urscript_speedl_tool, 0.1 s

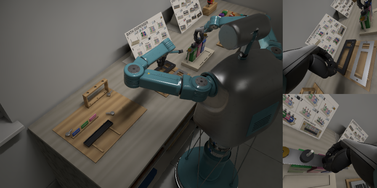R 426 980 1511, 0 100 0, -42 0 91, 25, tips 14 26 124, 24 66 125, 6 66 125. L 122 912 1155, 0 100 0, 31 0 -95, 25, tips 15 -28 124, 24 -68 125, 6 -68 124. Base. Camera 1139, 0 72 70, 100 -1 0

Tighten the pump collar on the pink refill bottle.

speedl(in_tool([0.003, 0.007, 0.004, 0.00, 0.02, 1.88]), a=5) # right
rq_move(230) # right
set_thumb([0.007, 0.011, -0.005]) # right
set_index([-0.001, -0.022, -0.005]) # right
set_middle([0.001, -0.015, -0.005]) # right
speedl(in_tool([0.000, 0.000, 0.000, 0.00, 0.00, 0.00]), a=5) # left
rq_move(229) # left
set_thumb([0.000, 0.000, 0.000]) # left
set_index([0.000, 0.000, 0.000]) # left
set_middle([0.000, 0.000, 0.000]) # left
set_base([0.000, 0.000, 0.00])
